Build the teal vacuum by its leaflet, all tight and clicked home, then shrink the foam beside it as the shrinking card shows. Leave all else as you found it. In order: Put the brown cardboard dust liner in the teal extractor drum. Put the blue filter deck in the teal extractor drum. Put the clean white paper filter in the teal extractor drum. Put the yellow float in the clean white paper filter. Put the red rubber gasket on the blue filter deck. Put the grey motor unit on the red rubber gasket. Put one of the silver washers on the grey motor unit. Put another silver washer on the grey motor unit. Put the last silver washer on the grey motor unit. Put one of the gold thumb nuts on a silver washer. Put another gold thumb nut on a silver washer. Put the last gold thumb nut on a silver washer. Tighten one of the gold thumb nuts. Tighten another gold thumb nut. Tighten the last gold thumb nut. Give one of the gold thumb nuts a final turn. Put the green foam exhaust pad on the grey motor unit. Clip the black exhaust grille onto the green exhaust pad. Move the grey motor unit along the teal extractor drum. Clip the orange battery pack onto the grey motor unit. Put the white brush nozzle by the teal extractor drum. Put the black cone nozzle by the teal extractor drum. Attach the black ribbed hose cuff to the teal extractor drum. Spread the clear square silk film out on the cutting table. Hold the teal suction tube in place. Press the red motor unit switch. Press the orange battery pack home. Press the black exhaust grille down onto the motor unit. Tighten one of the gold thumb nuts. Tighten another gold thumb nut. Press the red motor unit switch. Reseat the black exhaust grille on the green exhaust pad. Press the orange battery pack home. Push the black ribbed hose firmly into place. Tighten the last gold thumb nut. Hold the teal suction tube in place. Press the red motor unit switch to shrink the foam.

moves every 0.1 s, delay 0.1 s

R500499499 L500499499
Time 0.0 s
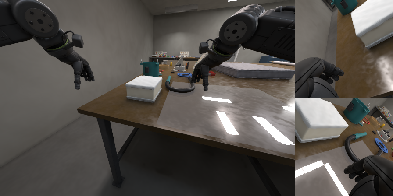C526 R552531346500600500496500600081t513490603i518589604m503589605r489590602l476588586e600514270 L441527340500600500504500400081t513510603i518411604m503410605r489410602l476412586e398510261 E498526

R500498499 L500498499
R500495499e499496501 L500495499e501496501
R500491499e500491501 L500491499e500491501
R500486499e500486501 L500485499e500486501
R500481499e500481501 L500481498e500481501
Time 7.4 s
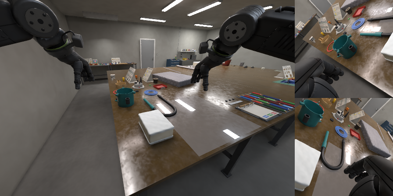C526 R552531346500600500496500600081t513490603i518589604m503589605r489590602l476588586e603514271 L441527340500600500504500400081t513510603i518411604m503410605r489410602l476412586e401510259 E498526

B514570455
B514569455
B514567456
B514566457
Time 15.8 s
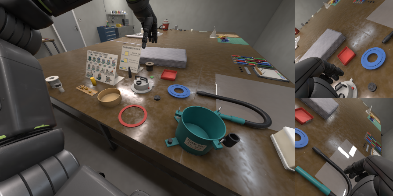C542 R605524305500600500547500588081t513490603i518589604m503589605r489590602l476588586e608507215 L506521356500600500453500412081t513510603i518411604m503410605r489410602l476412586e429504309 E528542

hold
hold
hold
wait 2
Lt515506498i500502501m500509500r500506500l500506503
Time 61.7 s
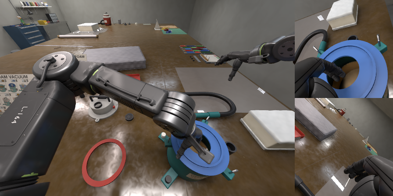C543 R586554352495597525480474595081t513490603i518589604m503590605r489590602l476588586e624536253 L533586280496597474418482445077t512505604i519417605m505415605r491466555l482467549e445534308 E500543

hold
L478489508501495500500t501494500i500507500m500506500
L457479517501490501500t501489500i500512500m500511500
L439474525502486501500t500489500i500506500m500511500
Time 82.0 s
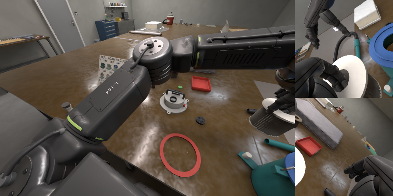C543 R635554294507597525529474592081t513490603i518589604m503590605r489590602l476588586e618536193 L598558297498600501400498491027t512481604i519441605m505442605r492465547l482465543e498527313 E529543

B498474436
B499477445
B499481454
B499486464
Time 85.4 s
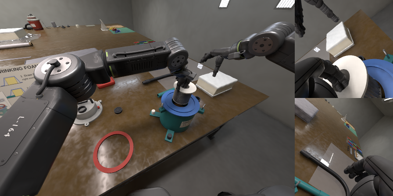C543 R572554360492597524470474592081t513490603i518589604m503590605r489590602l476588586e620536266 L539571342498600500425498434027t513481604i520441605m505442605r492464547l482465543e451533301 E494543

hold
hold
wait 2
L498499499t503485496i500508498m499508497
hold
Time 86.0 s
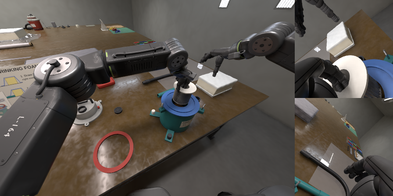C543 R572554360492597524470474592081t513490603i518589604m503590605r489590602l476588586e620536266 L539571342499600500425499434027t513481604i520441605m505442605r492464547l482465543e451533301 E494543

hold
hold
L498503498
L498507498t500485496
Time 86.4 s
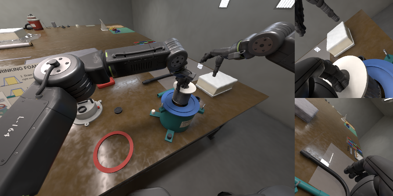C543 R572554360492597524470474592081t513490603i518589604m503590605r489590602l476588586e620536266 L539571342499600500425499434027t514481604i520441605m505442605r492464547l482465543e451533301 E494543

L498511498499501499500
L499512499
L499513499e500505501
L499514499500500500500
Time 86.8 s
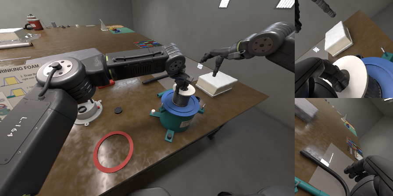C543 R572554360492597524470474592081t513490603i518589604m503590605r489590602l476588586e620536266 L539575342499600499424499434027t514482604i520441605m505442605r492464547l482465543e450535302 E494543

L499518498
L499523498
L498526498e499519504
L498528499e500526505
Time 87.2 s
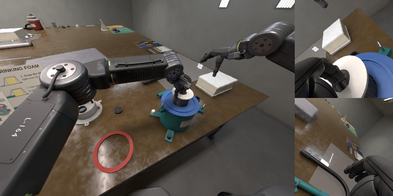C543 R572554360492597524470474592081t513490603i518589604m503590605r489590602l476588586e620536266 L539582342499600499424498434027t514482604i520441605m505442605r492464547l482465543e450537302 E494543

L498527499
L499525499
L499520498
L499515498
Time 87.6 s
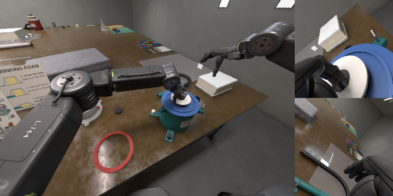C543 R572554360492597524470474592081t513490603i518589604m503590605r489590602l476588586e620536266 L539592342499600499425498434027t514482604i520441605m505442605r492464547l482465543e449545304 E494543

L499509498
hold
hold
hold
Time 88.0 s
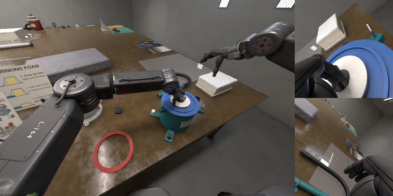C543 R572554360492597524470474592081t513490603i518589604m503590605r489590602l476588586e620536266 L539595342499600499424498434027t514482604i520441605m505442605r492464547l482465543e449547304 E494543

hold
Lt500492499i500504499m500504499
Lt500499500i500501500m500501500
Lt500501500i500499500m500499500
L498499499t500501500i500498500m500498500
Lt500502500i500497500m500498500
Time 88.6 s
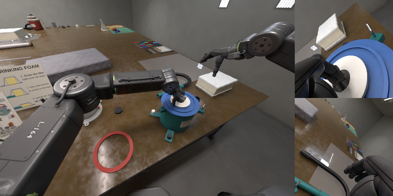C543 R572554360492597524470474592081t513490603i518589604m503590605r489590602l476588586e620536266 L539595342499600499425498434030t513483604i520441605m505441606r492464547l482465543e449547304 E494543

L498498498t500502500i500497500m500497500
L498493498t500506500i500493500m500492500r500502502l500500501
L499485498r500502503l500501504
L499471499r500502505
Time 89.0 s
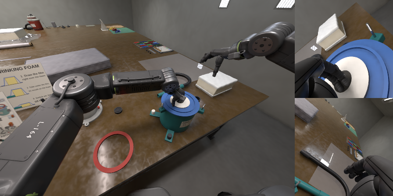C543 R572554360492597524470474592081t513490603i518589604m503590605r489590602l476588586e620536266 L538594342499600499425499434037t513486604i520436605m505437606r492464547l482465543e449547304 E494543

L499461499t499501500r500500504l500501502
L499467498r500500503l500500501
L499481498l500500501
Lr500500502
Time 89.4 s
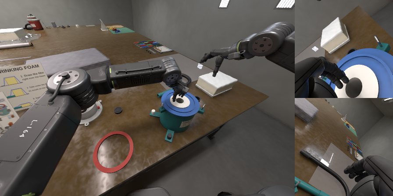C543 R572554360492597524470474592081t513490603i518589604m503590605r489590602l476588586e620536266 L538584342499600499425499434045t513489604i520432605m505432605r492466552l481466547e449542303 E494543

Ll500500501
Lr500500502l501501503
hold
L486497502500498500500t500505500i500494500m500495500l501500501
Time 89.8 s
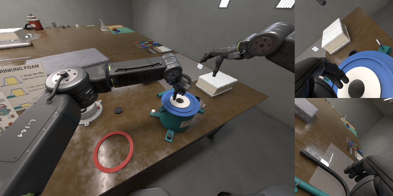C543 R572554360492597524470474592081t513490603i518589604m503590605r489590602l476588586e620536266 L538582342499600499425499434045t512489604i520432605m505432605r492466555l482467549e449541303 E494543

L463493508500493500500t500506500m500494500e471491498
L441490513500488500500e455489496
L428489514500485500500
L424491513500484501500
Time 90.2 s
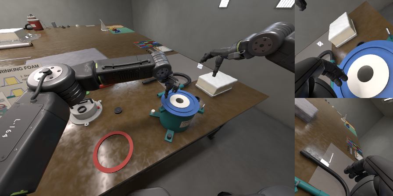C543 R572554360492597524470474592081t513490603i518589604m503590605r489590602l476588586e620536266 L525580345499600499431499428056t512495604i520427605m505426605r492466555l482467550e440539303 E494543

L423492512500483501500
L424493512500483501500
L424493512499484501500e451497481
L423493512500484500500e454497479
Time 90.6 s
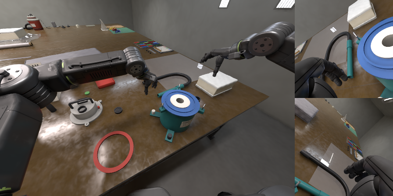C543 R572554360492597524470474592081t513490603i518589604m503590605r489590602l476588586e620536266 L500578350499600499446499416056t512495604i520426605m505426605r492466555l482467550e421538299 E494543

L422493510500484500500e455498476
L422494507500483501500e457500474
L422493503500483501500e459501472
L422493501500483501500e461501470
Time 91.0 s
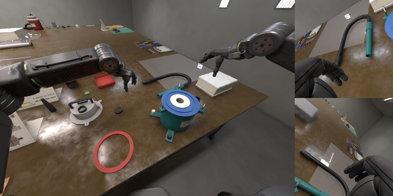C543 R572554360492597524470474592081t513490603i518589604m503590605r489590602l476588586e621536266 L474576354500600499463499407056t512495604i520426605m505426605r492466555l482467550e405537290 E494543

L422493499500483501500e464502469
L422493499500482500500e467503468
L423493499500482500500e471503469
L423493498500482501500e474504470
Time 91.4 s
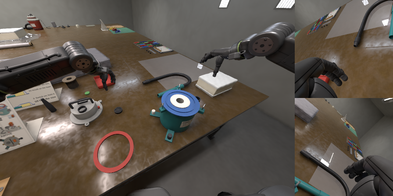C543 R572554360492597524470474592081t513490603i518589604m503590605r489590602l476588586e621536266 L448573354500600499483499401056t512495604i520426605m505426605r492466555l482467550e392538279 E494543

L423493498500483501500e477504471
L423493495500483501500e479505471
L423493492500483500500e481504471
L424493488500482500500
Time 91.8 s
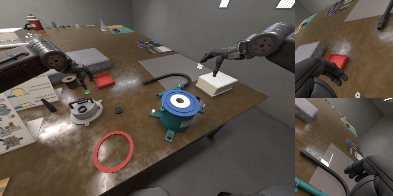C543 R572554360492597524470474592081t513490603i518589604m503590605r489590602l476588586e621536266 L421571353500600499504499400056t512495604i520426605m505426605r492466555l482467550e383539268 E494543

L425493485500482501500
L426493483500482501500
L425493482500482501500
L425493482500482501500
